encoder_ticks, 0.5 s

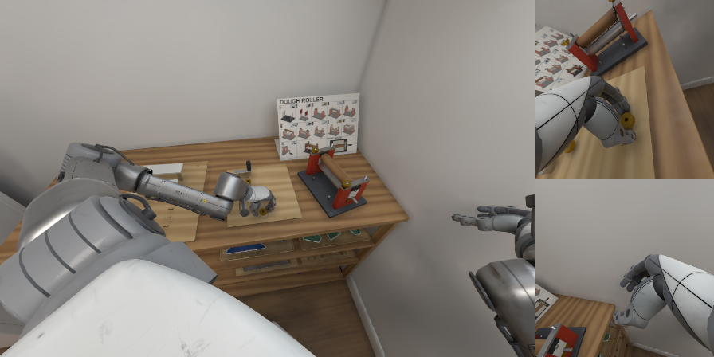R joints 27 35 -30 140 6 -101 111, 587 -186 308, 50 50 -70, 70 -71 -1, 50, tips 13 18 134, 25 84 135, 6 84 136, -11 84 132. L joints 13 74 -59 125 12 -40 60, 461 323 27, 0 0 -100, -93 36 0, 41, tips 14 -22 134, 26 -79 136, 7 -79 135, -11 -43 71. Torso joints 851. Base. Head 36 47. Camera 119 48 690, 55 40 -73, 59 -81 0
2353,2451,1705,3641,2117,900,3310,50,13,18,134,25,84,135,6,84,136,-11,84,132,2191,2895,1372,3475,2179,1596,2733,41,14,-22,134,26,-79,136,7,-79,135,-11,-43,71,851,0,0,2048,2459,2582

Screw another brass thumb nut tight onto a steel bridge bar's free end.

2353,2451,1705,3641,2117,900,3310,50,13,18,134,25,83,136,6,84,136,-11,84,132,2191,2894,1373,3472,2178,1598,2733,24,15,-31,134,26,-69,136,7,-72,135,-11,-43,71,851,0,0,2048,2457,2582
